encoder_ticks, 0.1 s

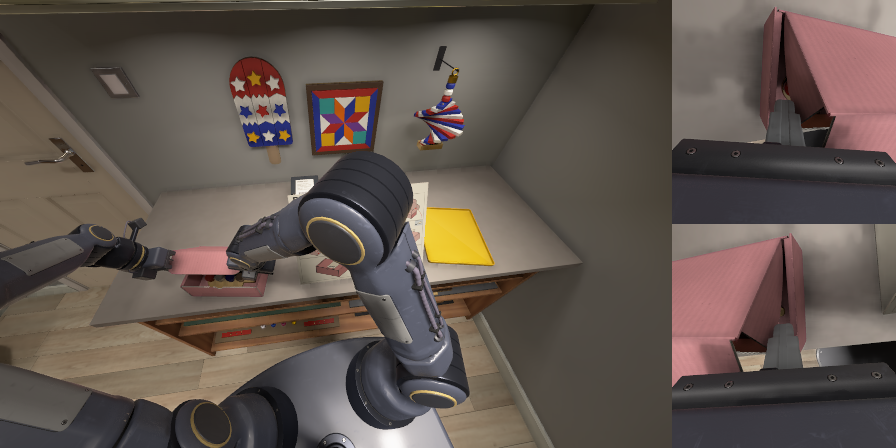R joints -59 45 -19 104 -16 26 77, 422 104 112, 33 17 -93, -30 -91 -27, 0. L joints 29 27 12 95 -3 49 -34, 489 308 112, 16 -34 -93, -30 -91 28, 0. Torso joints 491. Base. Head -18 50. Camera 45 -22 701, 61 -20 -77, -31 -95 0
1382,2561,1828,3237,1868,2341,2919,0,2375,2360,2181,3130,2009,2608,1657,0,491,0,0,2048,1842,2617

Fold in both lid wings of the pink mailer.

1372,2579,1821,3237,1865,2353,2925,0,2370,2364,2168,3147,1986,2572,1661,0,491,0,0,2048,1843,2617
